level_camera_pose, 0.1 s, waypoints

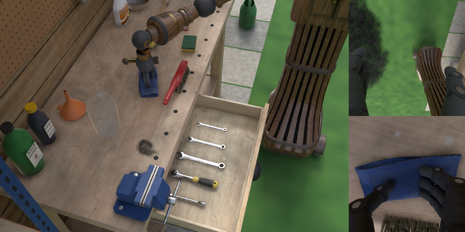R -173 1166 1141, 1 100 2, -4 -2 100, 42, tips 0 -31 145, 23 29 147, 0 29 146, -23 29 147. L 860 896 853, 0 100 0, -95 0 32, 126, tips 0 76 145, 23 -74 147, 0 -74 147, -23 -74 147. Camera 1350, -4 78 62, 100 5 0
R457792535501600502496498600042t500500500i500500500m500500500r500500500 L715724463500600500405500532126t500500500i500500500m500500500r500500500

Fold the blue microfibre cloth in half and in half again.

R457793535501600503496497600042
